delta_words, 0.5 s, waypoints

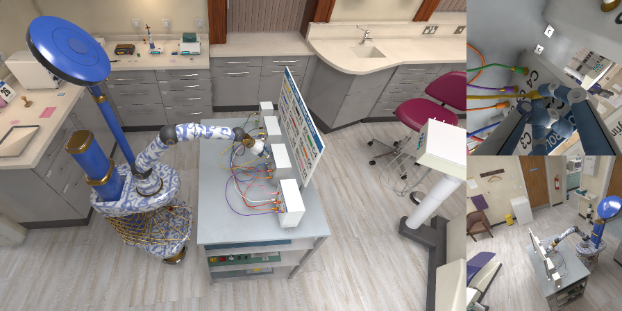R 213 954 832, 71 70 6, 70 -71 8, 21, tips 0 29 101, 11 -8 141, -11 -7 141. Base. Camera 1968, 1 75 66, 100 -2 0

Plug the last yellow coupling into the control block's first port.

R right 10 up 1 away 2 tipright 1 close 1t500500500i477506489m523505489 B500500500
